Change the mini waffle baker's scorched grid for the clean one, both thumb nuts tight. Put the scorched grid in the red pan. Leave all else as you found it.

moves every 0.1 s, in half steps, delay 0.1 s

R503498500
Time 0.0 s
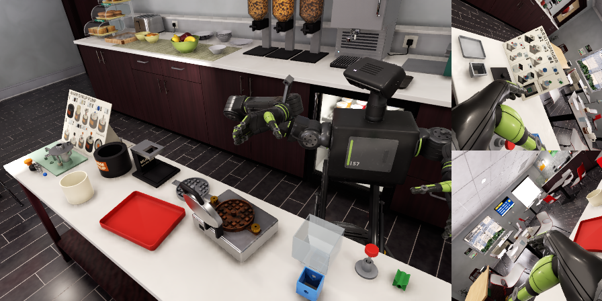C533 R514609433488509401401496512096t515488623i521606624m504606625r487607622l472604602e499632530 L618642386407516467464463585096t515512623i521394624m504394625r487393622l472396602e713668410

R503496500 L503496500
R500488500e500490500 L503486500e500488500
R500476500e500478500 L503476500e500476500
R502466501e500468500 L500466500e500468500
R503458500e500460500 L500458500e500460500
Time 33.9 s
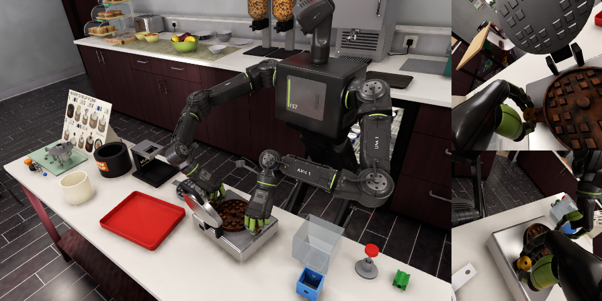C533 R473688457499600500600501494018t515530624i525565625m506563625r490542556l478542551e465625526 L509685420499600501526500597020t514471624i524438625m506436625r490457556l478458551e586645414

R503496500500428500500t499510498i498493498m500493498r500501500 L499494504498430499500t502488497i499505499m500505498e435494527
R503496502500472500500t500504499i499497499m500497499 L499494504498472499500t501496499i500502499m500502499e467472499
R502496501500516500500t500499500i500501500m500501500r500499500 L500494503498516499500t500502500i500499500m500499500
R502492501502562501500t500497500i500503500m500503500r500499500e472500552 L502490501501564498500t500504500i500497500m500498500
R499486502502598501500t500496500i500505500m500505500e456494593 L503488500501600498500t500505500i500495500m500495500
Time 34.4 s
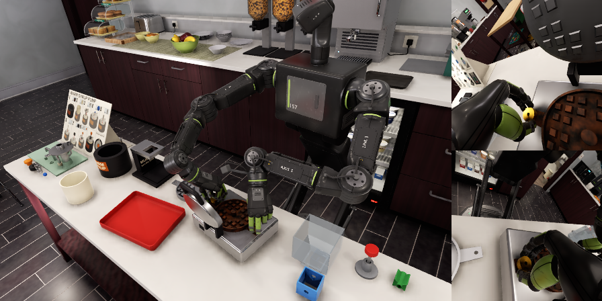C533 R473688457499600501600501502022t515528624i525567625m506565625r490542556l478542551e466625523 L509684420500600500518500598023t514473624i524436625m506434625r490457556l478458551e583642413

R499486502500614497500e457494612 L506492499501614498500t500504500m500496500
R502492501500616497500e468494608 L504496501501616498500
R503494502498602499500t500499500m500501500r500500501l500499501e477480584 L504498501503602500500i500497500r500502504l501502502
R504494501497584498500t500499500m500501500r500499502 L503498500503584500500r500501504l501503503
R503496500498574499500t500498500r500499506l501498505e490468538 L503500500503576500500t501500500r500502507l500501504e535464485
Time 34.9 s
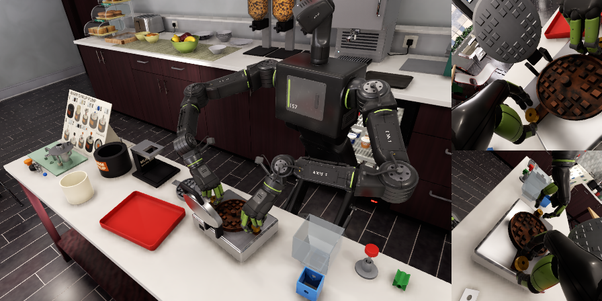C533 R473686458499600501558501418029t515525624i525571625m506569625r490541557l478541552e458620548 L509683420501600499592500540032t514477624i524430625m506430625r490459558l479460553e604632404

R503498500498566499500i499500500l500500504 L503500500502568501500l500501503
R504496501498560499500m501501500l500499503 L503500500502560501500r500500504
R505498504500556497500r500500502l500500502e498472503 L503500500503556500500r500500502l500500502
R503498502500554497500r500500502 L501496498503556500500r500500502l500500502
R503498502501560498500r500500502l501500502 L501496498502560501500r500500502
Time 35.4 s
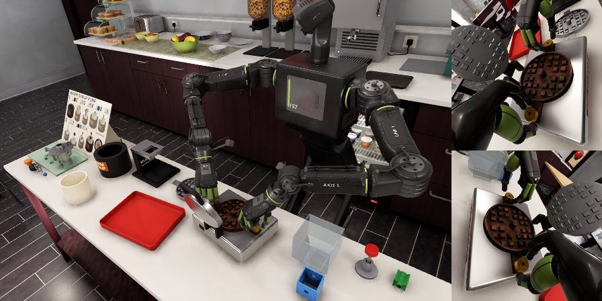C533 R474686458500600501504501400032t515524624i524571625m506571625r490540563l478540557e457613552 L509683420500600500598500482032t515477624i524430625m506430625r490459564l478461557e606625402

R503500502501568498500r500500502 L502498501500566500500r500500502l501500502
R503498500500572500500r500500502l500500502 L500498503500572500500r500501501
R501498498500578500500e506526464 L500498503500580500500l501500502e452534515
R500500500502594501500 L502498501501594498500
R502502501503608500500 L502500501501606498500l500500501
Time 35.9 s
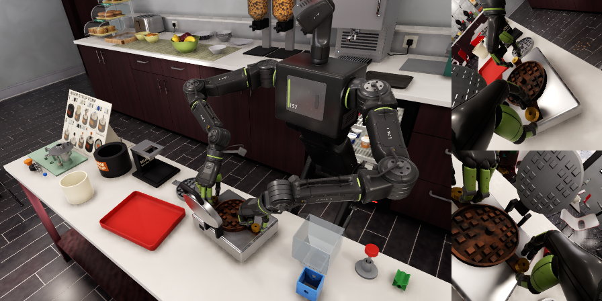C533 R474686458500600501435501424032t515524624i524571625m507571625r490540566l478540559e458620545 L509684420500600500561500421032t515477624i524430625m506430625r490460566l479461559e595630405

R502506501500614500500l501499501e529534408 L499502502501614498500
R502510501502610501500t500504500i500495500m500495500 L500506503501612498500t500496501i500505500m500505500
R502506501503594500500 L502502501500594500500
R502502504503564500500i500495500m500495500 L503498500498562499500t500496500i500505500m500505500
R503498505503514500500t500499500i500499500m500499500e507500485 L503496500497514498500t500497500i500502500m500501500
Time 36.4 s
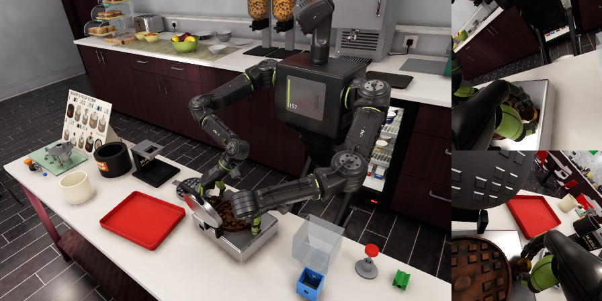C533 R473688457500600499400500499025t515526624i524566625m507566625r490540566l479539560e465628527 L509685420499600501480501402025t515474625i524434625m506434625r490460566l479461560e573629413

R503498502502466501500t501504499i500499499m500498499l500500499 L502498501497466500500t500495498i499503499m500503499l500500499e524500483
R500498500500422500500t501509498i499497499m500496498r500500497l500500498 L503500500497422500500t501489497i499505498m500505498r500500498l500500497
R503496500500394500500t501516496i499493498m499493497l501500497e465468579 L504500501497394500500t502484496i499508498m500508497r500500497l501500497
R502494501499388502500r500500497 L503498500499386502500t502486496i499507498r500500497
R500494503497390500500r500500497l501501497e476466581 L502498501499390502500m500508497r500500497l501499497e602502471
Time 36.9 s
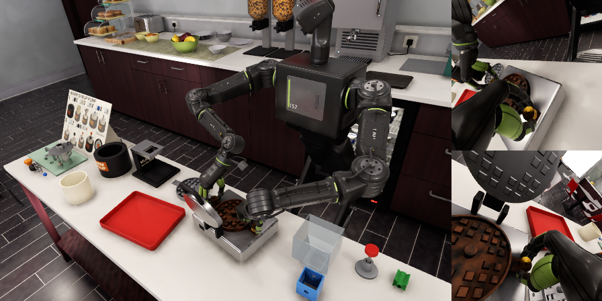C533 R474688457500600501423501436019t517529624i523564625m506564624r490540563l479539557e460623540 L509685420500600499546499411020t515470624i524436625m506435625r490460563l479461557e590631406

R499494502497402500500i499494499m500493498r500500497 L502498501499402502500i498507498r500500497
R499494502497416500500t498512497l500500498e489464543 L502498501500414503500r500500497
R499494502497424500500r500500497l500500498e493456518 L502498501499422504500r500500497l500500498
R498494499497434500500 L502498501498434503500
R498494499498444499500r500501497l500501498 L502498501499444502500i499507498r500499497l500500498e517516504
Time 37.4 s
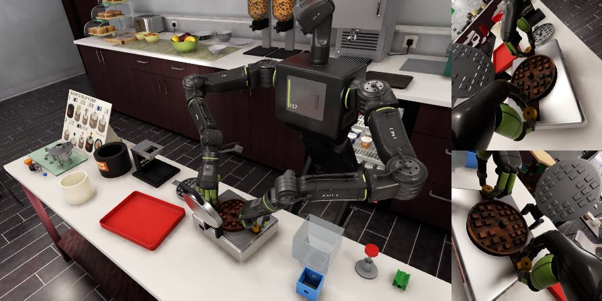C533 R474688458499600501491501400019t516529624i523563625m506564625r491540559l479540554e457612550 L509685420500600499596500471020t515470624i523436625m507435625r490460559l479460553e606628403

R497494500498448499500 L500498500502448501500
R496494499499450502500 L502498501500448500500
R496494499499448502500t498512496r499501499l500501499e501526498 L502496501499446502500r499499499l500499499
R496494499499442502500e504556498 L499496502499442502500
R496494499497440500500e507566491 L499496502499438502500
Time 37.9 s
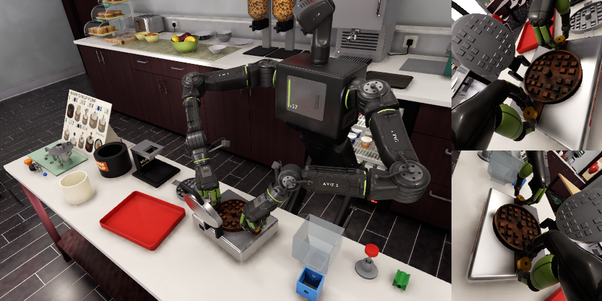C533 R474688458499600501536502407019t517530624i523564625m506564625r490541557l479541552e457612549 L509685420499600500599501516020t515470624i524436625m507435625r490459557l479459552e608633404

R496494499498438499500t496512496r500501499l500501499e512560476 L499496502499436502500t500487496r500498499l500499499
R496496499500424500500 L499496502500424500500
R497496498499406502500 L499494502500406500500
R498496499499394502500 L499494502497394500500
R500498497500386500500e542496383 L499494502497386500500
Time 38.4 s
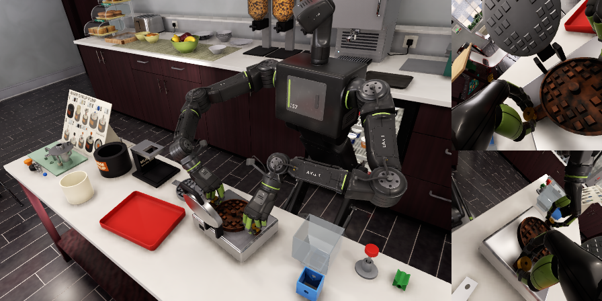C533 R474688458499600501590501457019t517530624i523564625m506565625r490542556l478542551e460625540 L509685420500600501561500579020t514471624i524436625m507435625r490457556l478458551e598641408

R501498498500396500500 L498494503497398500500
R501496498500418500500 L498494503498420499500t503486496i499505499e429502535
R503496500500450500500 L500492503500450500500e453476511
R504498498500480500500 L500494503500480500500e477478500
Rt496511497r500501500
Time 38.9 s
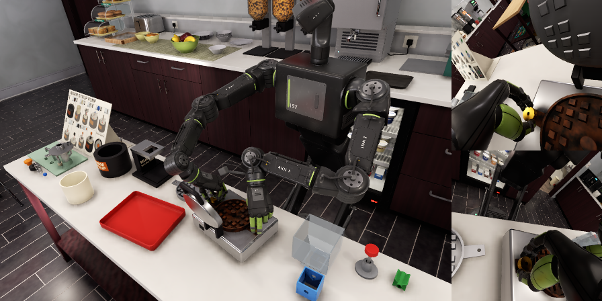C533 R473688458500600501596500528019t516530624i523564625m506565625r490542556l478542551e470624516 L509685420500600500492500600020t514470624i524436625m507435625r490457556l478458551e578644417

L499494502500500500500
Rt496510497 Lt503487497
R503496500500508500500t499505499i500497499m500496499 L500494503500510500500t501494498i500503499m500504498
R503496500500524500500t501500500i500501500m500501500r500499500 L502494501500524500500t500501500i500499500m500499500
R501494498500554500500t501498500i500503500m500502500 L500492500500554500500t500503500i500498500m500498500
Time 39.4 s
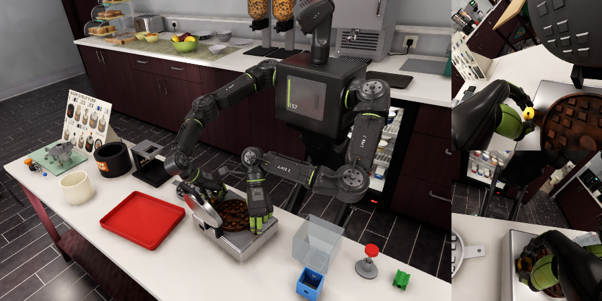C533 R473687458500600501597500524020t515529624i524564625m506565625r490543556l478542551e470624516 L509685420500600500497500600020t515470624i524436625m507434625r490457556l478458551e578644417

R500488500499590502500t501496500i500505500m500504500e457502589 L501488498501590498500t499504500i500495500m500495500
R500486500497612500500e453496611 L506490499501612498500
R502488501498618499500e463494611 L507496501501618498500
R503492502500606497500e475484593 L507500501501606498500t500501500i500498500r500501502l500501502
R502494501497588498500i500501500m500501500e483474566 L504500498502586501500t501501500r500501504l500501503
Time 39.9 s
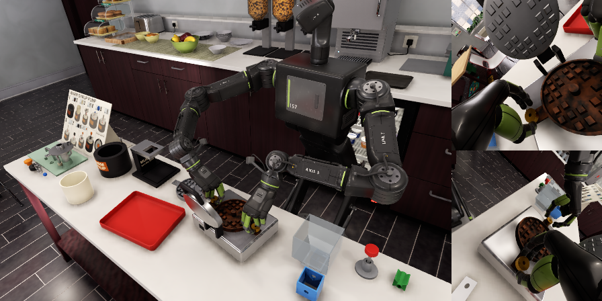C533 R473686458499600502579502438029t516526624i524569625m506570626r490542556l478542551e460624540 L509683420501600499577500564029t514475624i524431625m507429625r490457556l478458551e597636406

R500496500498576499500r500500501l500499501 L503500500503576500500l501502506e541466484
R502498501498570499500t500499500r500499502 L503500500503572500500t501501500r500501506l500501504
R504498501498564499500r500499506l501498505 L504500498503564500500l500500503
R506498502500558497500t499498500r500499504l500499503e497470508 L504500498503558500500r500501505l500500502
R506498502500556497500r500499503l501499506 L503500500502556501500r500501503
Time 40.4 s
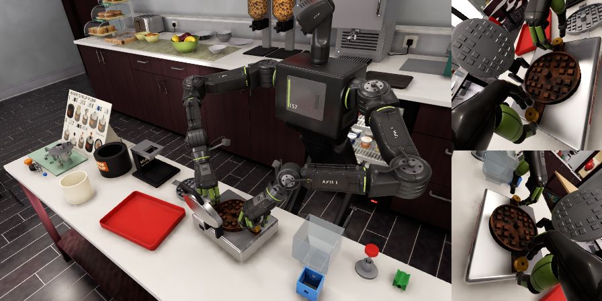C533 R474686458500600501516501401030t516525624i524570625m506570626r490541561l478540555e457614552 L509683420500600500600500495031t515476624i524430625m507429625r490459564l478460557e607627402

R504498501500558500500r500500502l500499504 L503498500502558501500t500501501r500500502
R503500502502564501500l501499504 L502498501500566500500r500500501l501500501
R502498501500572500500r500500502l500500502 L500498500500572500500
R500498500500578500500r500500502e506526469 L499498502501576498500e452524513
R500500500501592498500 L500498503501590498500l500501501e431534522
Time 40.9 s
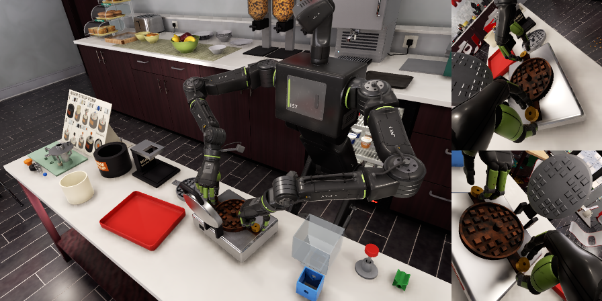C533 R474686458500600501461501408032t515523624i524570625m506570626r490541563l479539559e457617551 L509683419500600500582500443032t515477625i524430625m507429625r490460566l479460558e603627402

R501502498501606498500r500500502 L503500502501606498500
R501506498502612501500e528536407 L502504501501614498500
R502510501502612501500t500504500i500496500m500494499 L500506500500614500500t500494500i500505500m500505500e382482542
R502506504503598500500 L502502501500598500500
R502500504503572500500i500496500m500495500 L502496501498572499500t500494500i500505500m500505500
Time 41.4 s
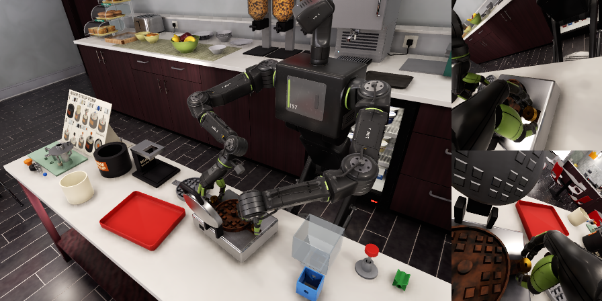C533 R473687457500600500400500490026t515526624i524567625m506566625r490541566l478539560e465628528 L509685420499600501489501401025t515473625i524433625m507433625r490460566l479461559e574629413

R503498502503524500500t500500501i500495500m500497500 L503496502497524498500t500498499i500501500m500501500
R503498502502476501500t501503500i500499500m500499500 L504498501498474499500t500493498i499503499m500502499r500500499l500500499
R502498501500430500500t501509498i499497499m500497498r500500497l501500498e474474548 L504500501497430500500t501487496i499505498m499505498r500500497l501500497e563510466
R503498500500398500500t501510497m500497498 L504500501497398500500t502484495i499507498m499507497
R503496502499388502500i499497499m500496498l501500497e466466588 L503500502499386502500r500500497e608510461
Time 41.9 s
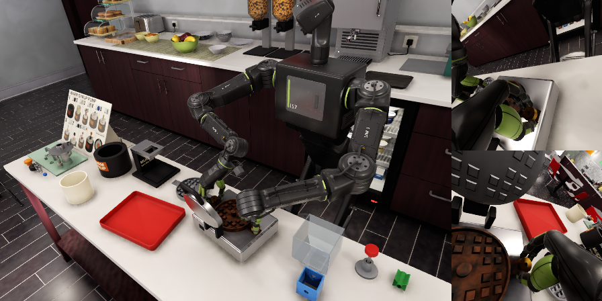C533 R474688457500600501409501458020t517528624i523564625m506564624r490541564l479539558e462625535 L509685420500600499522499403020t514470624i524435625m506435625r490460564l479461557e583630408

R500494503499388502500t499510497i500497499m500495498r500500497 L503500502499388502500t503486496i499507498r500500497l501499498
R500494503497400500500t499511497i500495499m500494498l500500498 L503500502499400502500l501499498
R499494502497414500500t498510497r500500497l500500498e488466547 L500500503500414503500t504486496r500500497l500500498
R499494502498422499500t498512497i499493498m500492498r500500497l500500498e491452524 L500500503500422503500r500500497l500500498
R499494502498432499500l500501498 L500498503500432503500
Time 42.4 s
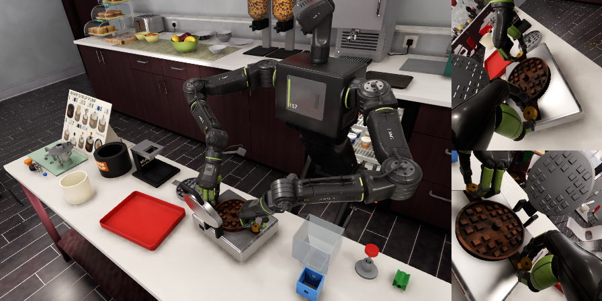C533 R474688458499600502477501403019t516530624i524564625m506565625r491540560l479540555e457615550 L509685420500600500590500457019t515470624i524435625m506436624r490460560l479460554e604629403

R497494500497442500500m500491497r499501497l500501498 L500498503499442502500r500499497l500499498e520510501
R497492500497446500500 L500498503499446502500e514534508
R497492500497448500500l500501498 L500498503499446502500e507544513
R496494499499446502500 L500498503499444502500
R496494499500442500500m499492497r500501499l500501498e504550498 L498498503499442502500t501486496r499499499l500499499
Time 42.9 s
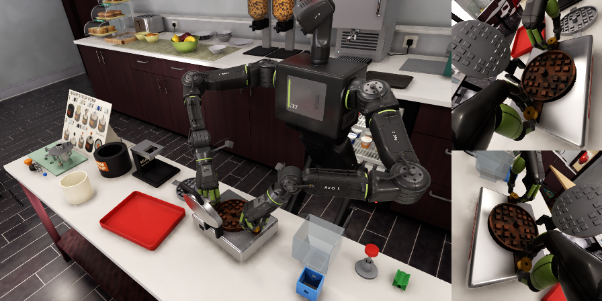C533 R474688458499600501530501405019t516529624i523563625m507564625r490541557l478541552e457611549 L510685420499600500600501510019t515470624i524435625m506436624r491459557l479460552e608636405

R496494499498440499500e508570493 L498496503500440500500
R494494501498438499500e512564479 L498496503500438500500
R496494499500426500500 L498496503497424500500t502486496i499507498r500499499
R496496499500408500500 L498496503497406500500
R497496500497394500500t497512496r500501499 L496496502499394502500
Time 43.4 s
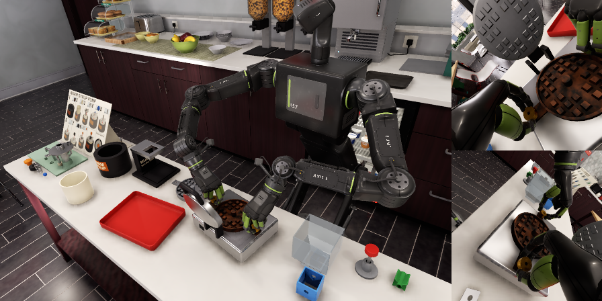C533 R474688458499600502578502438019t517530624i523564625m506564625r490542556l478542551e459624544 L510685420500600500577500564019t514470624i524435625m506436624r490458556l478459551e602641408

R498496499497386500500e538498385 L496494502499386502500
R498498499500396500500 L496494502498396499500
R501496498500416500500 L498494503498418499500e421490529
R501496498500454500500t498506498i500497499m500496498 L499494502498454499500t503492498i499503499m500502499e451452494
R501496498500498500500t501500500i500501500m500499500 L499494502498498499500t501500500i500499500m500501500
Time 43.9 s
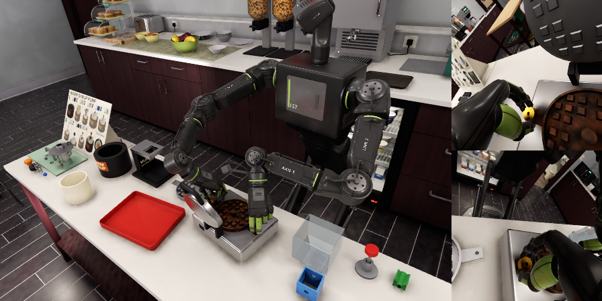C533 R473687458500600500597500523019t516529624i523563625m506564625r490543556l478542551e469625519 L509685420499600500499500600020t513470624i524436625m506435625r490458556l478459551e581648418

R501494498500544500500t500498500i500502500m500502500 L500492500498544499500t501502500i500498500m500498500e528470471
R500488500500586500500t500496500i500504500m500504500 L500488500501586498500t501504500i500496500m500496500e565464454
R499484502500610500500t500496500 L503488500502610497500e587460449
R500488503500618500500t500497500e462492613 L506494499501616498500i500499500m500498500e593462457
R502492501500610497500i499500500e474484594 L506498499501608498500t500502500i500499500r500501502l500501501
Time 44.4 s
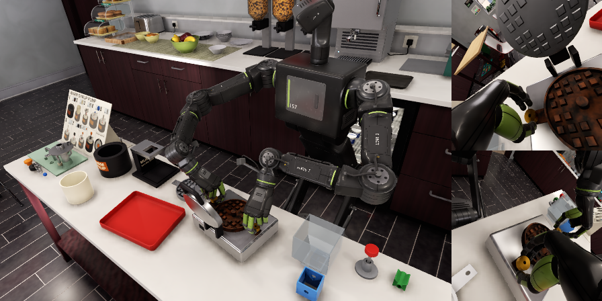C533 R473686458498600501586502449028t516525624i524569625m506569625r490543556l478542551e460624539 L509683420500600500568500573028t513475624i523432625m505431625r490458556l478459551e596635406

R503492500497590498500e482472568 L504498501501590498500t501502500m500499500r500501504l500501503
R503496500498578499500e488468547 L503498500502578501500m501499500r500501503l500501503e541466484
R502498501498572499500i500499500m500501500r500500501 L504500498503572500500i500499501r500501506l501501506
R503496500498564499500t499499500i501500500r500499502l500499501 L502500497503564500500i500499501
R504496501498558499500i500501500r500498506l501498505e496468505 L503500500502560501500r500501504
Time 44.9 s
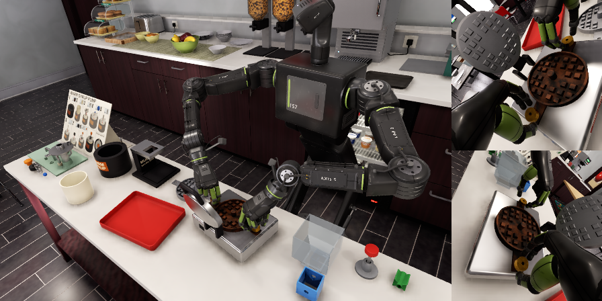C533 R473686458499600501528501404029t516525624i523568625m506570625r490542556l478542551e457616552 L509683420500600500600500508031t514477624i524430625m506430625r490460563l479460557e607627402

R506498502498556499500r500499504l500498504 L503498500500558500500r500500502l500500502
R506498502501558498500t499499501i500501500r500499506l501499506 L503496500500558500500r500500502
R503500502501564498500r500499504 L502498501503564500500m500499501r500500502
R500498500500570500500r500499505l501499504 L500498500501570498500l500501501
R500498500500576500500r500500502l500500502 L499498502500576500500e454524512
